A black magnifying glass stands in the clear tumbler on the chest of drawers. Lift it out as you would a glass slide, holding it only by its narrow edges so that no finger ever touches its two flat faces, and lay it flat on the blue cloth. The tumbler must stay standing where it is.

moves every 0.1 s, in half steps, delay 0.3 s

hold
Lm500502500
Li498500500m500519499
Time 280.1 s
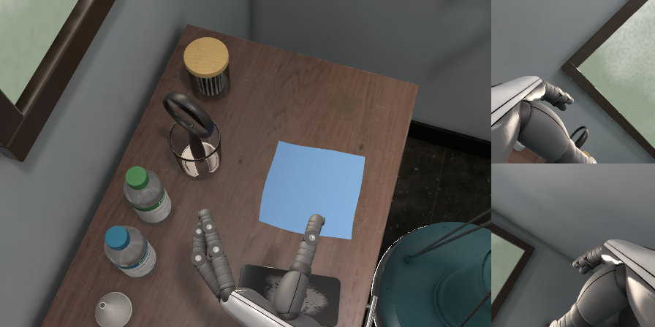C567 R610626403401503488489528595096t515488623i521606624m504606625e710661354 L501631290503499600600500497096t515512623i521394624m504394625e594637226

Li496500500m500544485
Li495500500m501556462
Li496500500m502543456
Lm502520467
hold
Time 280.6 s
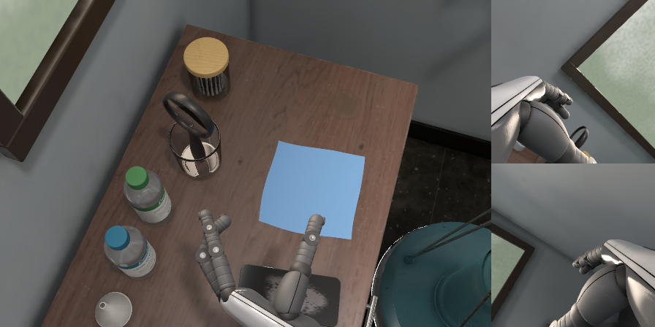C567 R610626403401503488489528595096t515488623i521606624m504606625e710661354 L501631290503500600600500497087t515512623i519395624m504425619e594637226

Lm501502493
Li500503501m500500495
L490500508495502503500t500495501i500505501
L475500518489506510500
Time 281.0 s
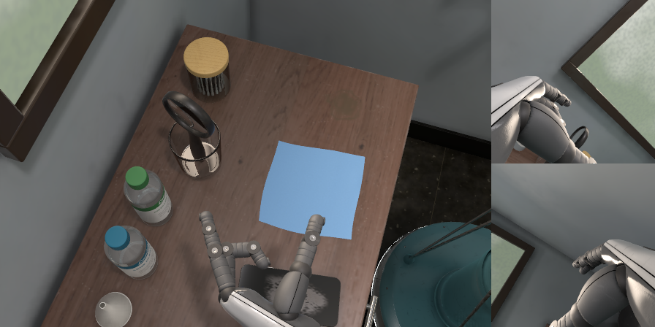C567 R610626403401503488489528595096t515488623i521606624m504606625e710661354 L501631290503500600600500497072t515512623i516395624m506456579e594637226

L457502531484510515500
L445502540479514519500t500498500
L438504544474516522500
L439504547472516522500
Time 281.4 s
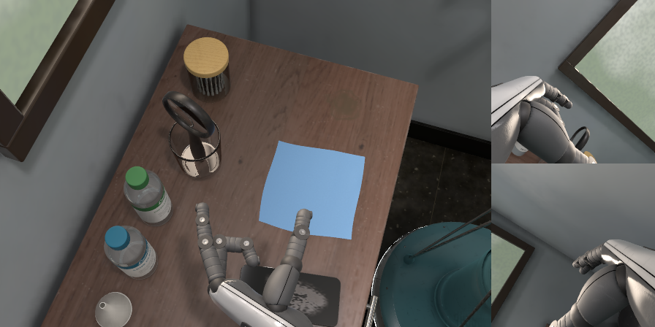C567 R610626403401503488489528595096t515488623i521606624m504606625e710661354 L498632293506505600600505494065t515508624i516400625m506456574e590637225

L442506550474514522500e402478496
L447506549474514522500e408476504
L451510548474514522500e415478510
L455512547474514522500
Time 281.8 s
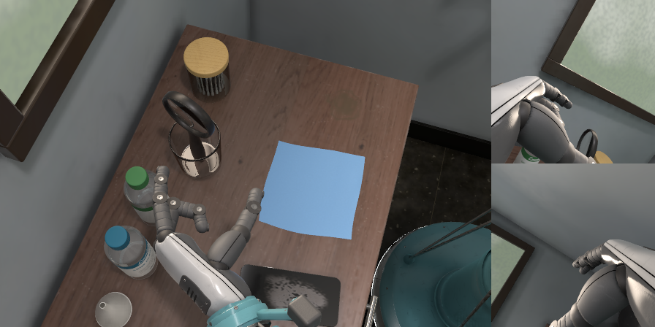C567 R610626403401503488489528595096t515488623i521606624m504606625e710661354 L485633302516525596596518479063t515506624i516400625m506456574e569636224

L464516547472514522500
L472516547474514522500
L482518541476514521500
L489518534479512518500
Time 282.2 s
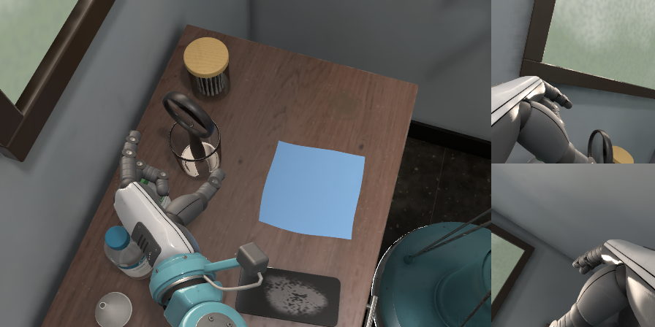C567 R610626403401503488489528595096t515488623i521606624m504606625e710661354 L475636312520545587589528464063t515506624i516400625m506456574e551631226

L495514528482510514500
L501512519487506511500
L503508511492504506500
hold
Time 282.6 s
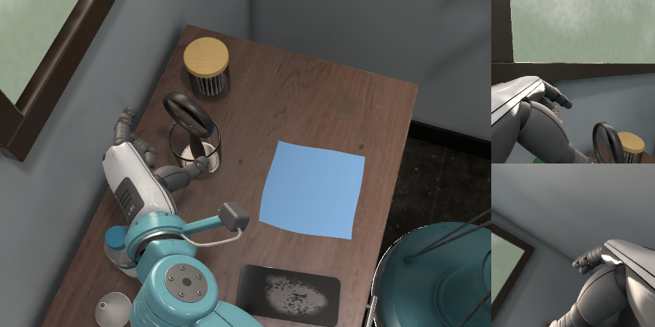C567 R610626403401503488489528595096t515488623i521606624m504606625e710661354 L472641320521562576580533450063t515506624i516400625m506456574e539627230

hold
L500502502
L503512513
L507526529
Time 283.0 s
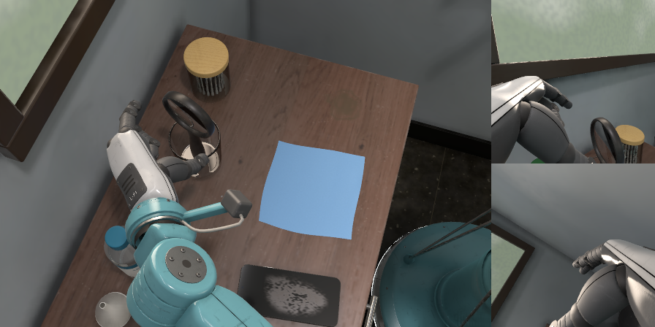C567 R610626403401503488489528595096t515488623i521606624m504606625e710661354 L472642322520567572577534447063t515506624i516400625m506456574e537625231

L510536542
L511540546e486502513
L511534540
L509528529
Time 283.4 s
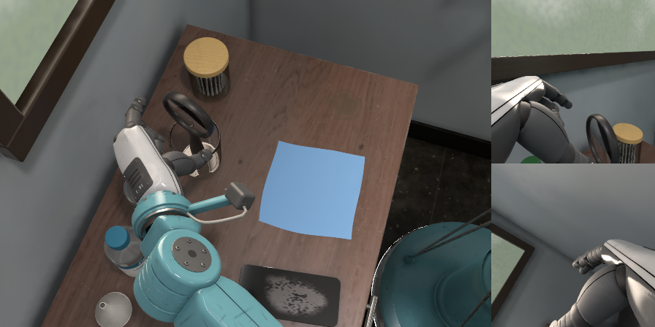C567 R610626403401503488489528595096t515488623i521606624m504606625e710661354 L473646327520566572577534447063t515506624i516400625m506456574e536626232

L505520520
L503514513
L502508509
L502504507
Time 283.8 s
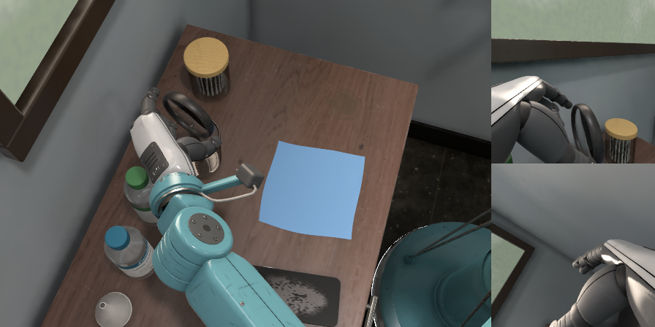C567 R610626403401503488489528595096t515488623i521606624m504606625e710661353 L475653334520566572577534447063t515506624i516400625m506456574e533627235

hold
hold
hold
Lt500493500i500508500
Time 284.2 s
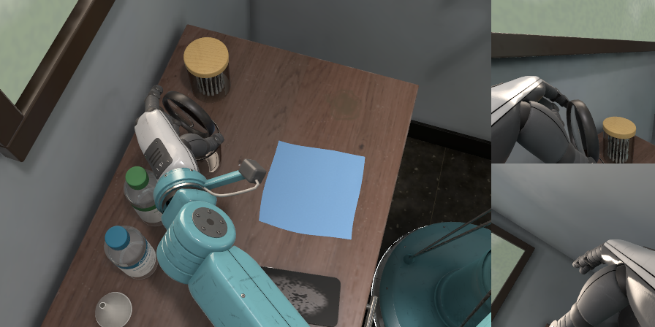C567 R610626403401503488489528595096t515488623i521606624m504606625e710661353 L476655336520566572577534447063t515506624i516400625m506456574e533628236

Lt500487500i500513500
Lt500492501i500508501m500500499
Lt500483501i500516501m500500497
Lt501474500i501526500
Lt501472499i501529499m500500497
Lt502471499i502530499m500500497
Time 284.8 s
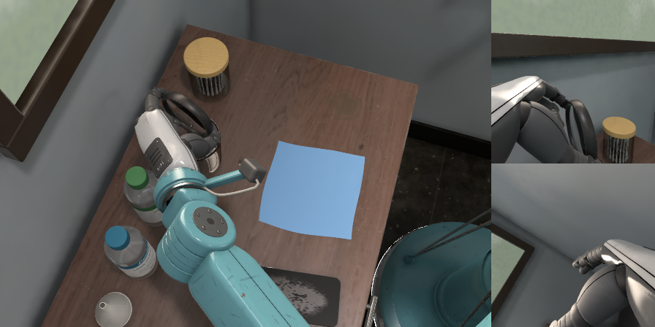C567 R610626403401503488489528595096t515488623i521606624m504606625e710661354 L476655336520566572577534447055t515501624i516406625m506456574e533628236

Lm500500497
Lm500500497
Lm500500497
hold
L500494500m500500497
L500480500
L500460500m500500497
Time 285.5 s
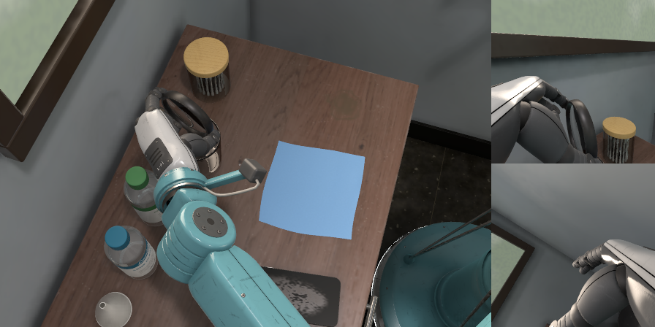C567 R610626403401503488489528595096t515488623i521606624m504606625e710661353 L476655336520566572577534447052t515499624i516407625m506456567e533628236

L500440500
L500420500
L502402500m500499499e485450486
L509398498500504506500e491460487
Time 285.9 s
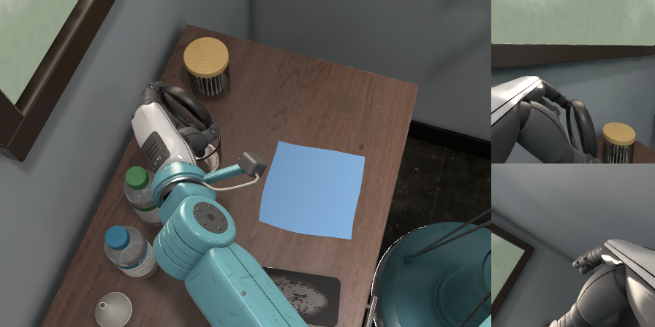C567 R610626403401503488489528595096t515488623i521606624m504606625e710661353 L476649336520566572578534447052t515499624i516407625m506456564e532625235

L518408494501512515500e500484492
L525436490503518521500e509508496
L530472487503522528500
L534496486503526530500
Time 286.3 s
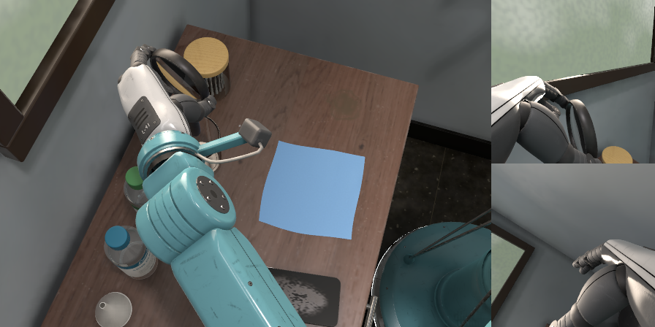C567 R610626403401503488489528595096t515488623i521606624m504606625e710661354 L477629336519567571575537445053t515499624i516407625m506455563e529616232

L536508486501526529500
L534512488501526529500
L534514486503526530500
L534516486503524530500
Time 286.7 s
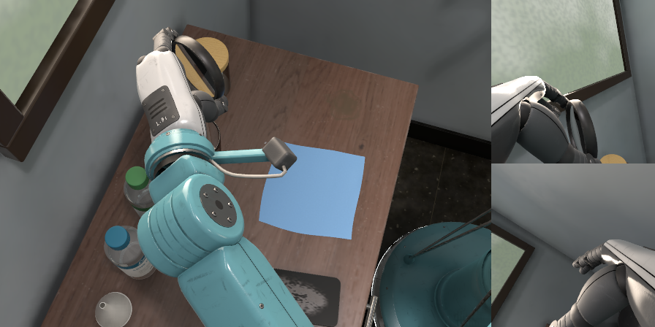C567 R610626403401503488489528595096t515488623i521606624m504606625e710661353 L484624333517570569556551435053t515499624i516407625m506455563e532620231

L534518486501524529500
L534520486501526529500
L534522486501526529500
L534524488503526530500
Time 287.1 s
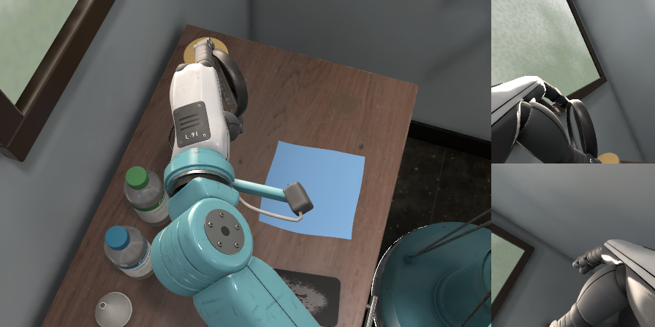C567 R610626403401503488489528595096t515488623i521606624m504606625e710661353 L491627330514572568531562428053t515499624i516407625m506455563e538629232

L534526488503526530500
L532528487501524529500e516514502
L530530487501524531500e515510499
L531532485501526531500
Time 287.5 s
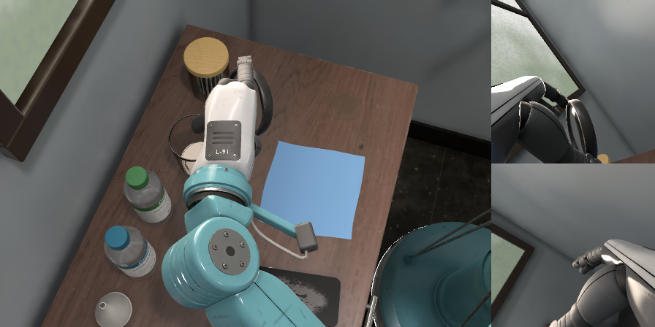C567 R610626403401503488489528595096t515488623i521606624m504606625e710661353 L498632327510574567502567426053t516499624i516407625m506455563e542635234

L530534487501526529500
L530536489501524529500
L530536489501524529500
L530538489501524529500
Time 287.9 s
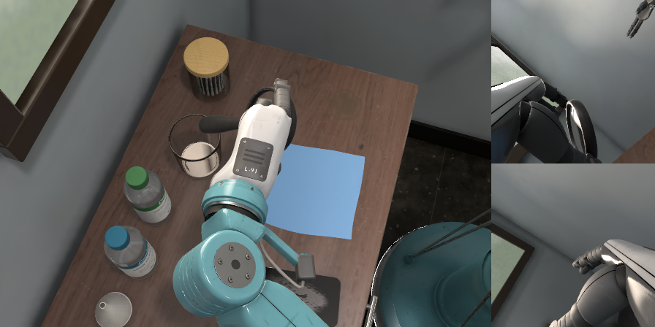C567 R610626403401503488489528595096t515488623i521606624m504606625e710661353 L505639324505575566473565429053t516499624i516407625m506455563e546639235

L528540488501526529500
L528542488501526529500
L525542490501524531500
L525544490501524531500
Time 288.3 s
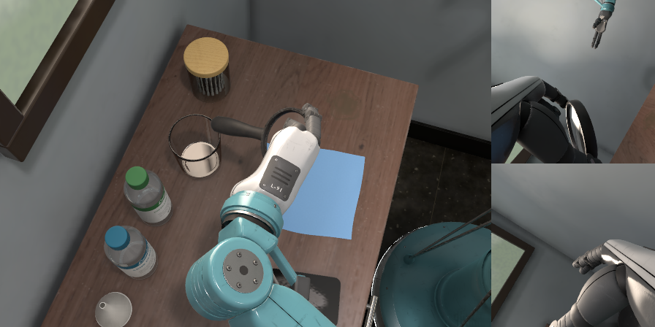C567 R610626403401503488489528595096t515488623i521606624m504606625e710661353 L511647321501574567448557437053t516499624i516407625m506455563e549642236

L523546489501526529500
L521548491501526529500e509502496
L521548491501524529500e509500496
L521548491503524530500e511502497
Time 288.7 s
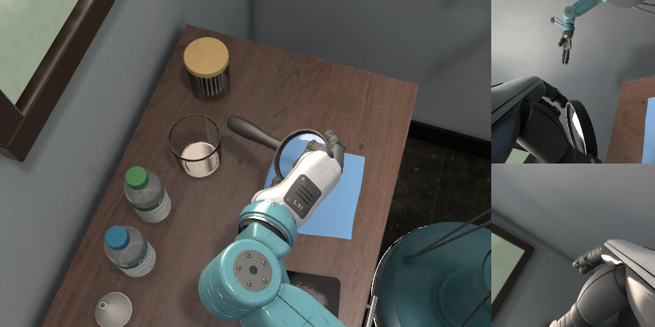C567 R610626403401503488489528595096t515488623i521606624m504606625e710661353 L516656319497573568425543450053t516499625i516407625m506455563e552644236

L518550492502524532500
L516552492501524531500
L516552492501524529500
L516558494502524527500
